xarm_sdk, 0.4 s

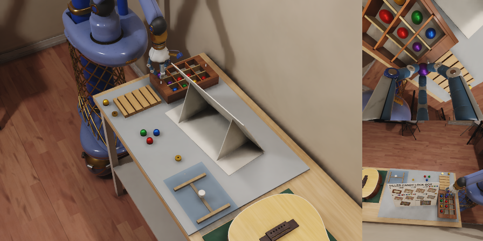R 423 82 107, 1 0 -100, 24 -97 1, 20, tips 0 -17 147, 17 9 146, -16 9 146. Base. Camera 1756 -648 1441, -57 36 -73, 53 85 0
arm.set_servo_cartesian([422.9, 82.2, 107.2, 179.6, -0.6, 13.6])
arm.set_gripper_position(122)
arm.move_thumb(0.0, -16.7, 146.6)
arm.move_index(16.6, 9.3, 146.3)
arm.move_middle(-16.5, 9.3, 146.5)
base.move(0.0, 0.0, 0.0)

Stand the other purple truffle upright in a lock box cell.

arm.set_servo_cartesian([428.6, 184.4, 107.1, 179.6, -0.2, 25.0])
arm.set_gripper_position(31)
arm.move_thumb(0.0, -12.6, 144.7)
arm.move_index(12.4, 7.2, 144.4)
arm.move_middle(-11.8, 6.3, 144.5)
base.move(0.0, 0.1, 0.0)
